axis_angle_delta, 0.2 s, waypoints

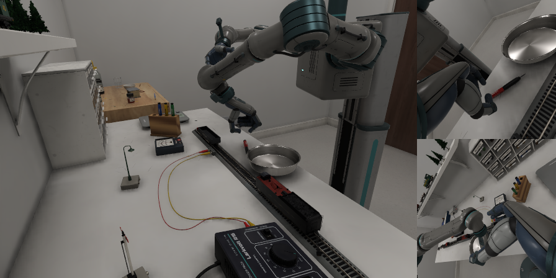R 455 3 282, -31 93 -20, 85 17 -50, 93, tips 15 -10 122, 21 103 119, 4 105 123, -13 105 119, -28 101 98. L 393 149 48, 0 0 -100, 100 -6 0, 9, tips 18 -28 104, 18 -67 105, 6 -37 87, -9 -31 78, -18 -32 70. Camera 523 945 364, 0 -92 -38, -100 3 -5

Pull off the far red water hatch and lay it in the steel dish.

right position: 0.0 0.0 0.0
left position: -0.2 0.0 -1.8; rotation: -0.24 -0.28 0.93 0.1; gripper: 0.9; thumb: 0.0 -0.1 0.1; index: 0.0 0.0 0.0; middle: 0.0 0.0 0.0; ring: 0.0 0.1 -0.1; little: 0.0 0.0 0.0
